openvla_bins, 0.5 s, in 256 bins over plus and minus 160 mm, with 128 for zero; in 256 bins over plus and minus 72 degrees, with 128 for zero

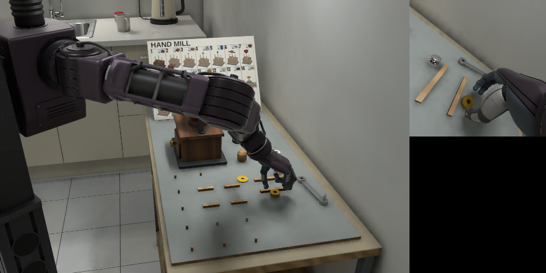R 189 129 1069, 0 89 46, 100 -1 1, 37, tips 12 15 105, 20 64 105, 5 64 105, -8 34 56, -18 33 50. Base. Camera 656, 0 -89 -46

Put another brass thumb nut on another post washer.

130 142 136 128 128 128 116 128 128 128 128 128 128 128 128 128 128 128 128 128 128 128 128 128 128
